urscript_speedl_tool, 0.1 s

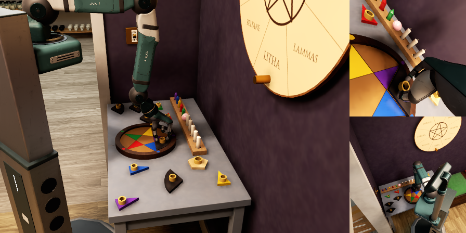R -47 739 1211, -4 99 -13, 94 8 34, 19, tips 15 23 125, 15 70 125, 6 45 63. Base. Camera 782, 0 46 89, 100 -1 0

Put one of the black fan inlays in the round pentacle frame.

speedl(in_tool([-0.001, -0.001, -0.020, 0.00, 0.00, 0.00]), a=5)
rq_move(194)
set_thumb([-0.001, -0.026, 0.000])
set_index([0.000, 0.036, -0.001])
set_middle([0.000, -0.011, 0.020])
set_base([0.000, 0.000, 0.00])
